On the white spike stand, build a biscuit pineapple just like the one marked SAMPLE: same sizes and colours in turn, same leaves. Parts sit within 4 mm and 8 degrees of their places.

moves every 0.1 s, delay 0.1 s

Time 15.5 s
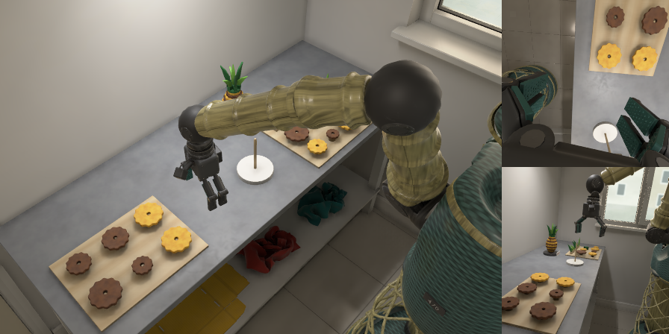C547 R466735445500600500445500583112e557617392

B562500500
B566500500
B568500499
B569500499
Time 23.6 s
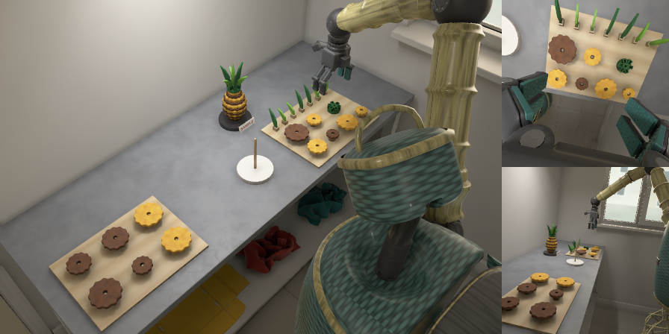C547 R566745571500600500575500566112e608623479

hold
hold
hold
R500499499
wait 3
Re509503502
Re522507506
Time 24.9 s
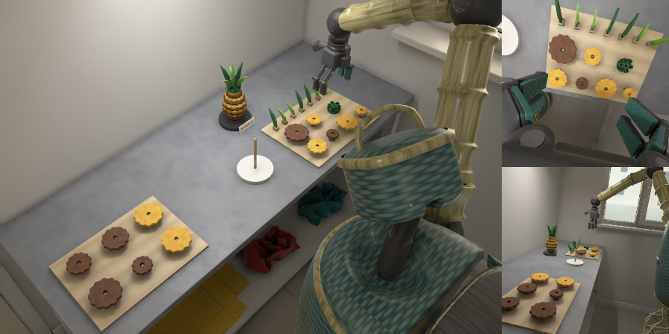C547 R566745571500600500575500566112e619627482

Re531517511
Re530519511
Re530520511
Re529522512
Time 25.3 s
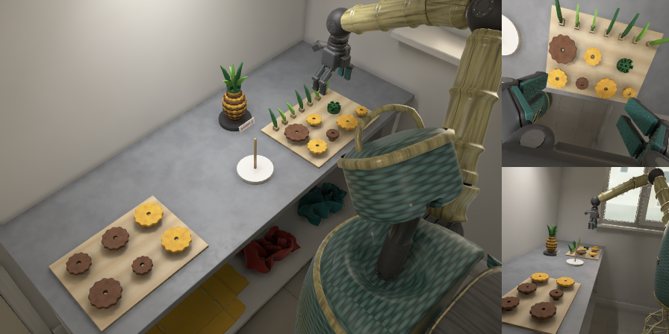C547 R566745571500600500575500566112e633634486

R500499499e528523512
Re528525512
Re526526512
Re525528512
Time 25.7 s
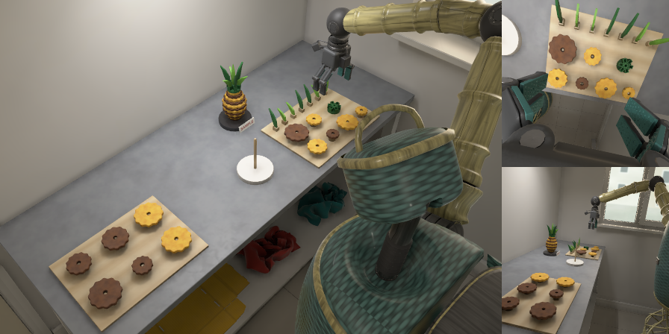C547 R566745571500600500575500566112e645644491

Re524529512
Re522530512
Re520531512
Re519531512
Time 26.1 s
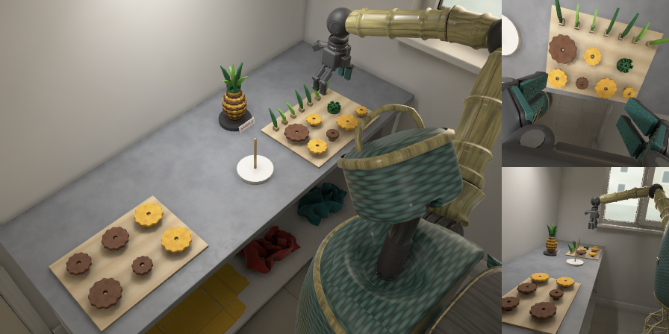C547 R566745571500600500575500566112e655656497

Re517531512
R500500499e515531511
Re513532510
Re511531510
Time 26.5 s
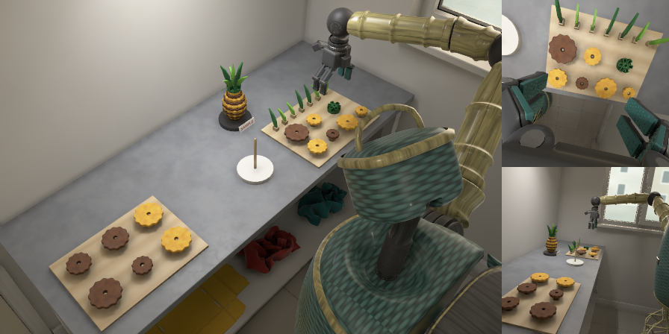C547 R566745571500600500575500566112e663670502

Re509530510
Re508528509
Re506527508
Re505525507
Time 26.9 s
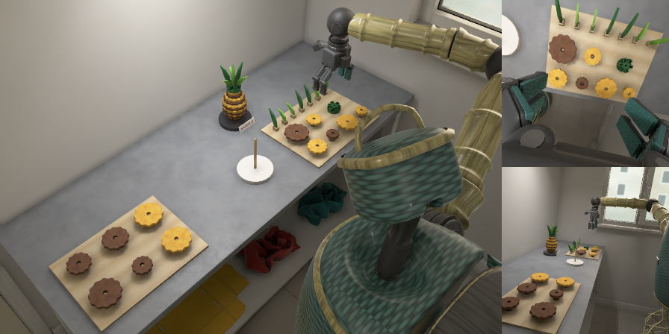C547 R566745571500600500575500566112e667683506

Re504524507
R500499500e503521506
Re502521506
Re502520505
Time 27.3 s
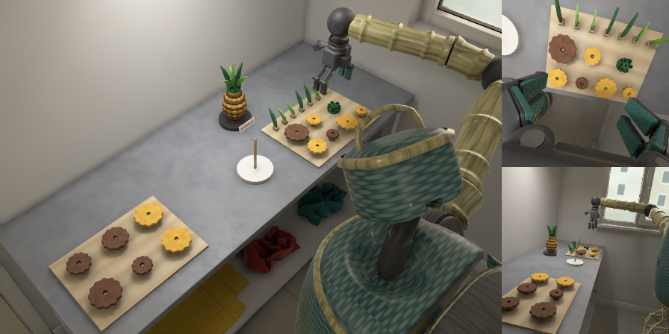C547 R566745571500600500575500566112e669693509

Re501519505
Re501517504
Re501517504
Re500516504
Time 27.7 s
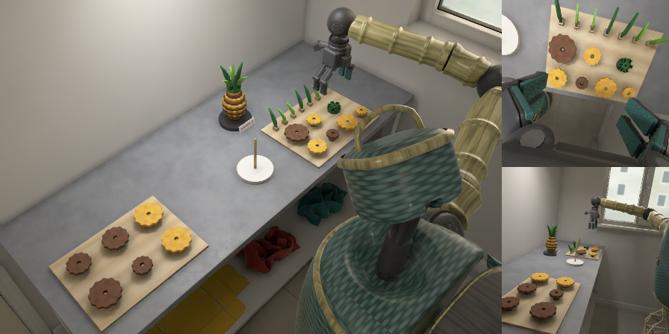C547 R566745571500600500575500566112e669702511

Re499514504
R500500499e500513503
Re500509502
hold
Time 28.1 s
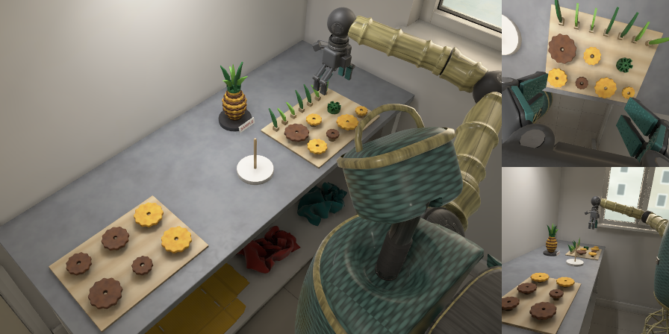C547 R566745571500600500575500566112e669708513

hold
hold
R499495499501498501460
R499491499502495503460
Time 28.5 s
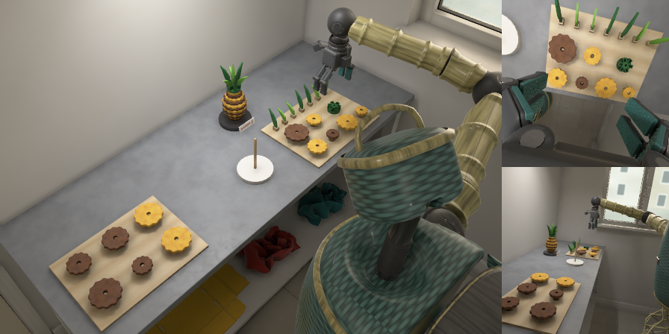C547 R566745571500600500575500567112e669709513

R500490499504491504460
R502493499505488505463
R503500498506486507500
R504508497506485508500
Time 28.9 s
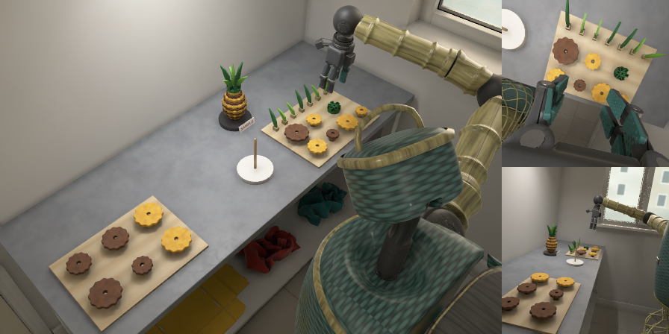C547 R567742571493600506564500577064e672710511

R505514496505485508500
R505518496505484509500
R505520496505484509500
R507521495504485509500
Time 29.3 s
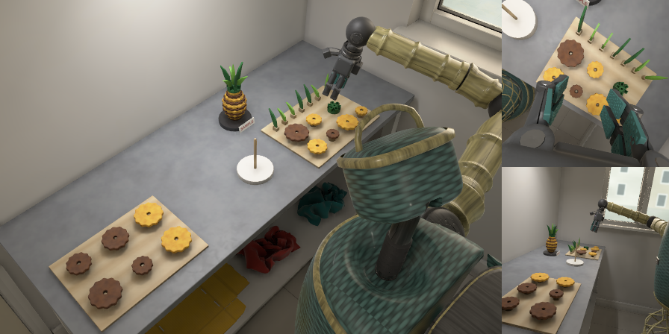C547 R569748569478597510543500590064e681718505

R506520495503485510500
R505520496503485510500
R505520495502485510500
R506520495502484510500
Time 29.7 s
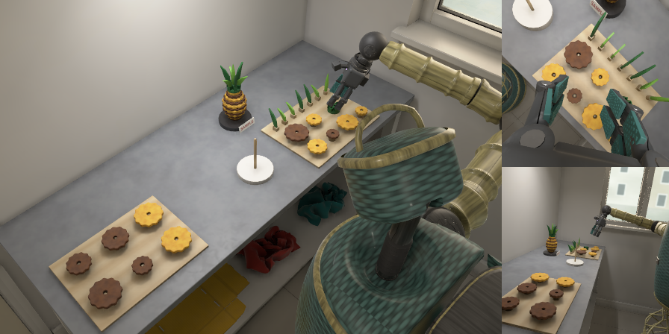C547 R571758567463592508521500598064e690727498

R506520495501484510500
R506521496500485510500
R505522496500485510500
R504521495500485509500
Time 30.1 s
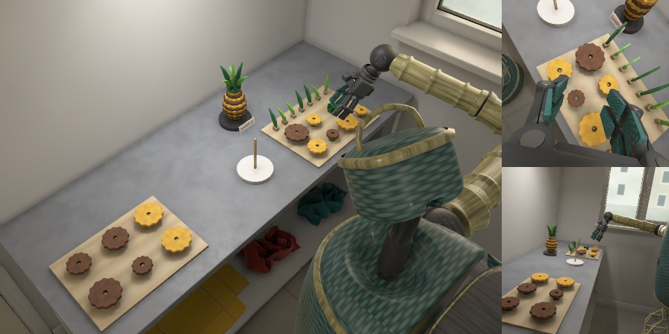C547 R574767566448585498497501600064e696733492

R504519496499486509500
R503518496499487508500
R501515497499490506500
R500511497499494504500
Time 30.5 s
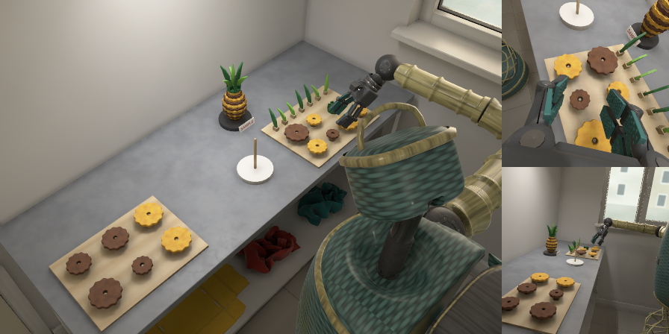C547 R576776564439578485477500597064e698736490

R499504498
R498500498500499500500
hold
hold
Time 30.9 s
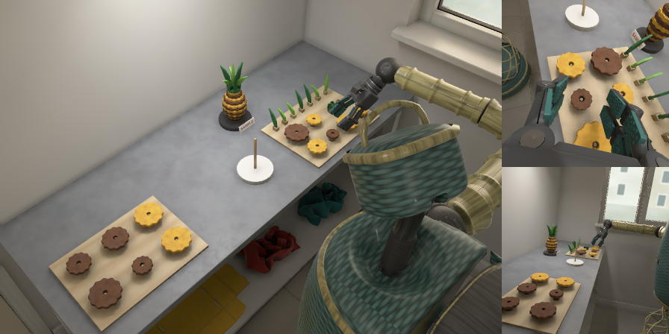C547 R576778564438576482473500596064e698735490

hold
hold
R498500498
R498500498
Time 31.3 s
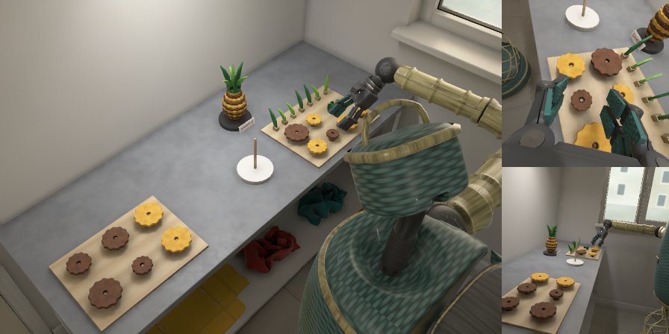C547 R576778564438576482473500596064e697735491

hold
hold
hold
hold
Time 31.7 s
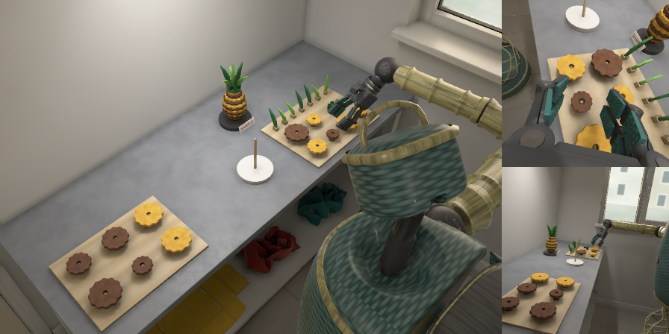C547 R575778564438576482473500596064e697735491

R496508499
R492515498
R489520498
R489523498
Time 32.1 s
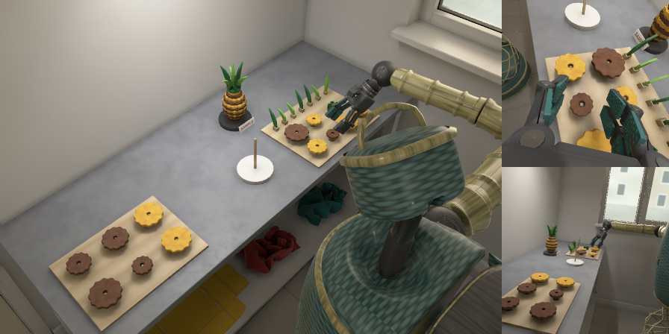C547 R573782563438577482473500596064e697735491

R492521498
R495515498
R498508499
hold
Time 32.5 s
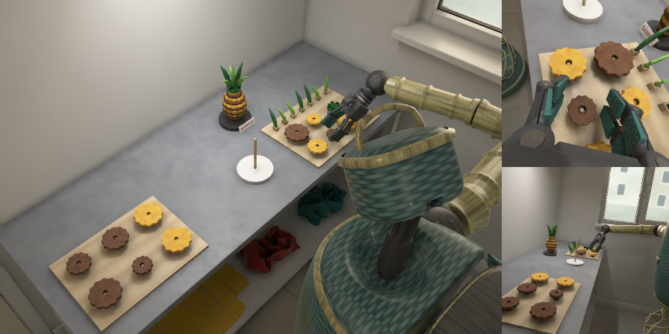C547 R569790562438576482473501596064e695734493

hold
hold
hold
hold
hold
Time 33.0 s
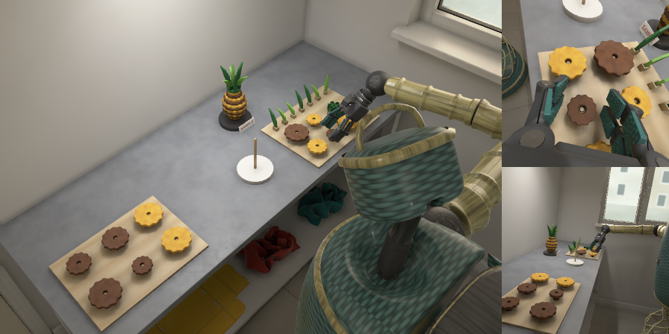C547 R570790563438576482473500596064e695734493

R500499500
hold
hold
hold
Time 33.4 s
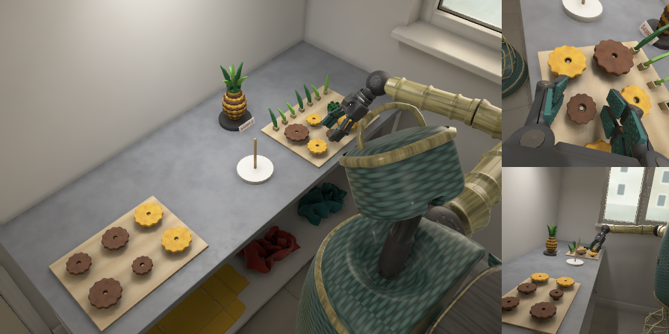C547 R570790563438576482473500596064e695734493

R499499499500500500481
hold
hold
hold
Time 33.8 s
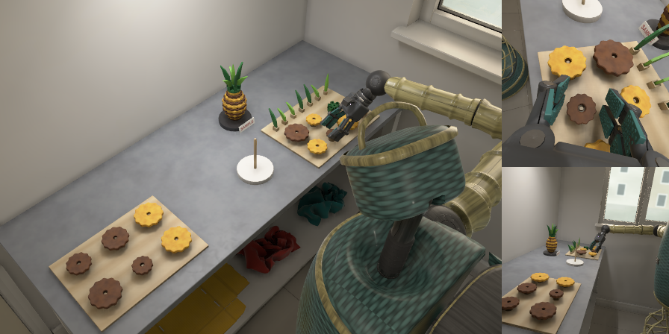C547 R570790563438576482473501596052e695734494

hold
hold
R499496499
R500489499
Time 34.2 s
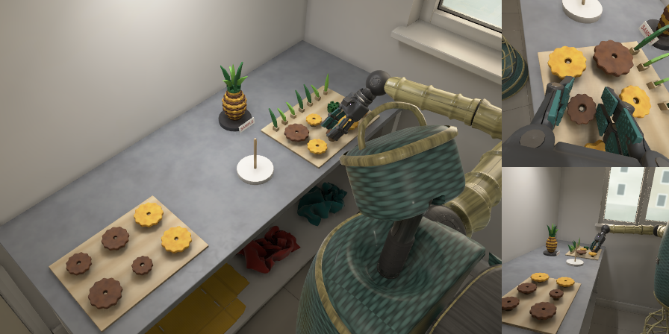C547 R570790563438576482473501596047e695734494

R497479498
R491470495500502500500
R480468489500503499500
R469470483500504499500
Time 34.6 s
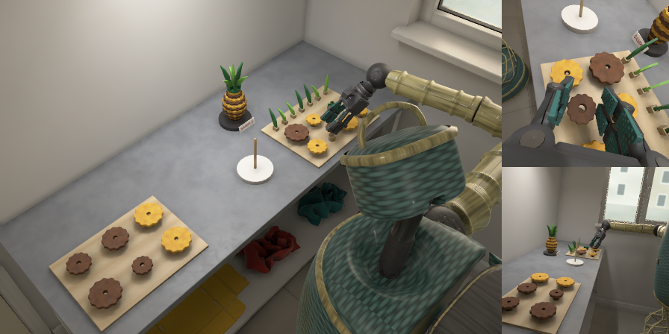C547 R567780562438576483475501597047e695733493

R463473480500504500500
R461474479500503500500
R460473479500504500500
R461474479500504500500
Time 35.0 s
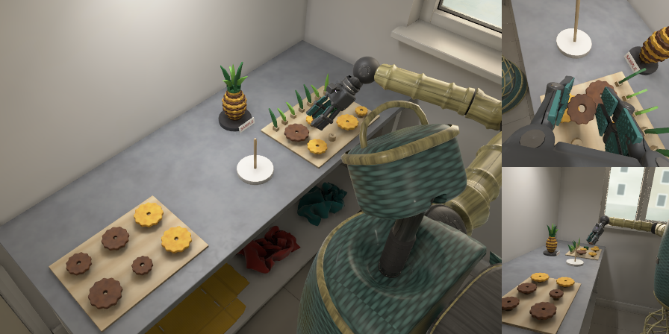C547 R552768553437577487480501598047e691729498

R462475479500504501500
R462475480500504501500
R465477482500503501500
R469480484500503501500e481487513
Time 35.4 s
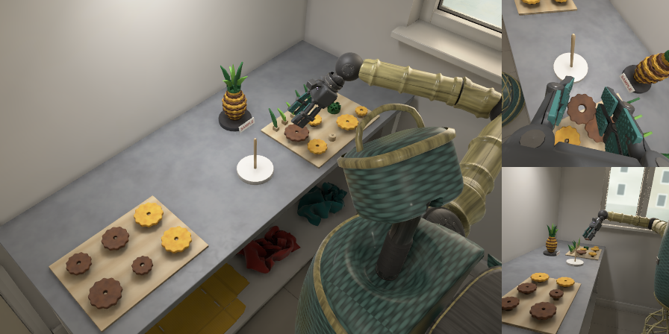C547 R534756544437577491487500599047e683721504

R476486488499503500500
R482492490499502500500
R488494493
R494498496
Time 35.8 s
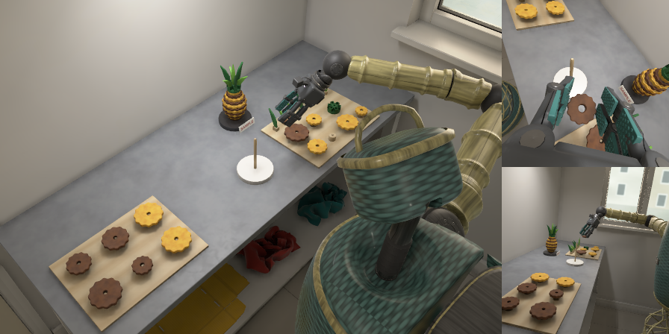C547 R525751539436577493490501600047e677716509

hold
hold
R500499499
R501499499
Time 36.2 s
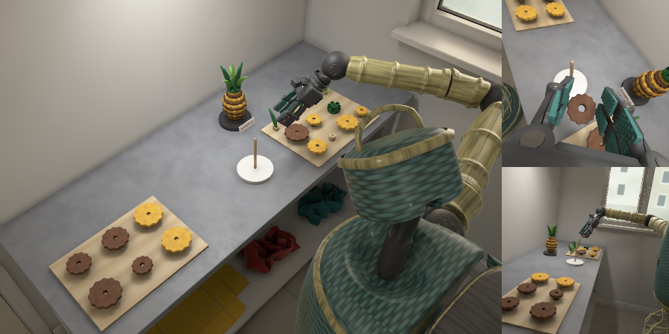C547 R524751539436577493490501600047e676715509

R500499499
R494500497
R488499493
R480499488
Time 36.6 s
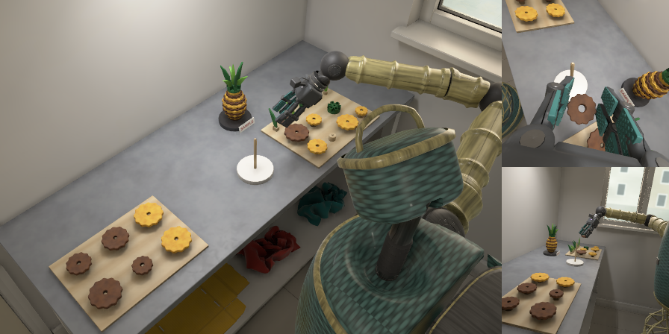C547 R523751538436577493490501599047e675715510

R473499485
R469499483
R468499483
R470499483e475488512
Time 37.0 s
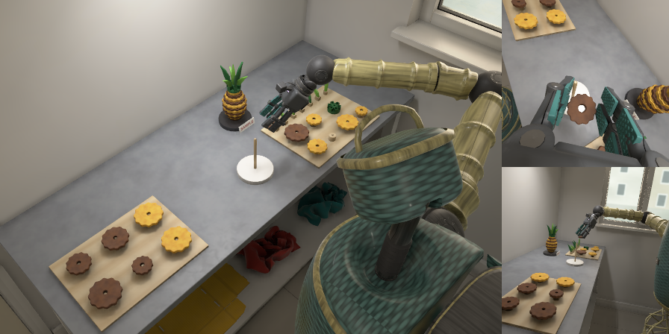C547 R511751532436577493490501599047e667709514

R473499484
R479500488
R486499492
R492499495
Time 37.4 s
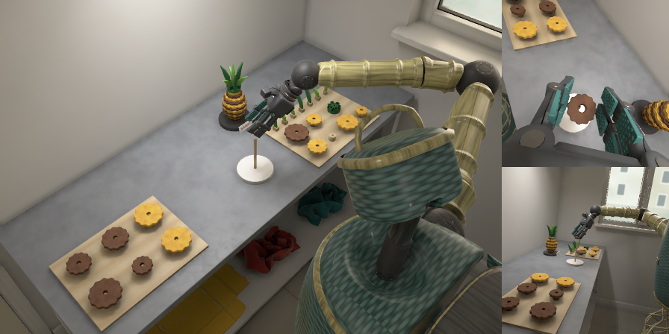C547 R500751526436577493490500600047e657704518

hold
hold
hold
hold
R501508500
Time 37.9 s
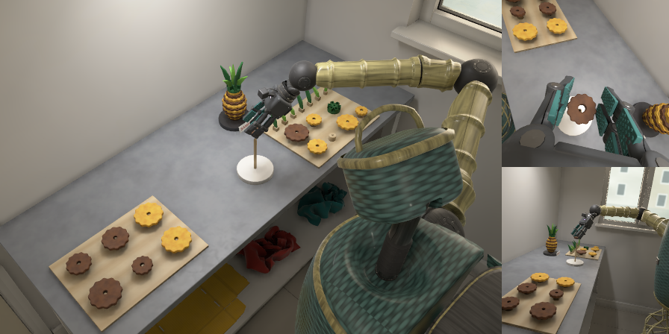C547 R499750526436577493490501600047e655703519

R501516501
R501518501
R500517500
R500518499
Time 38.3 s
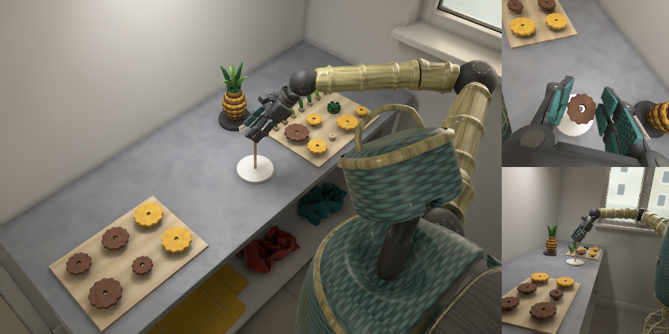C547 R499757526436577493490501599047e656704519

R500520499
R500527500e499512503
R500532500500501500500e499511503
R500529500e499507502
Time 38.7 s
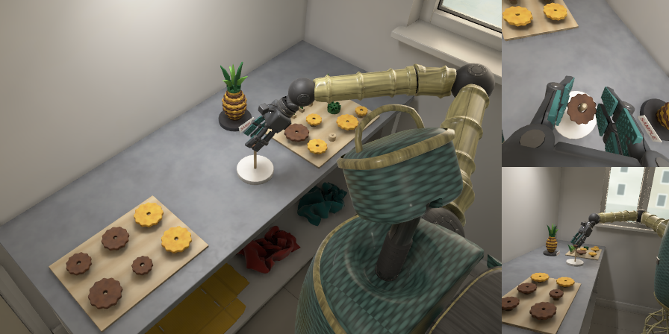C547 R499767526436577493490501600047e655707520

R500520499
R500509499500500500500
hold
hold
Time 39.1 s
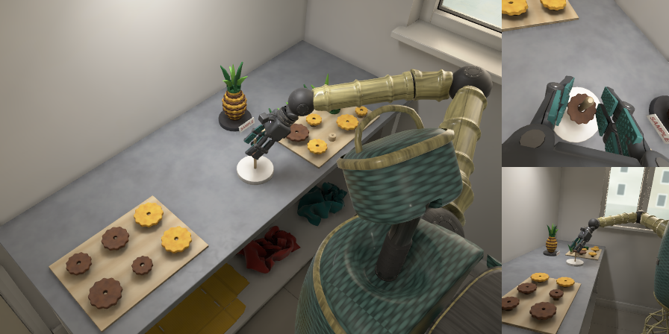C547 R499775526436576493491501600047e654709521

hold
R500507499
R500515499
R500524500
R500529500
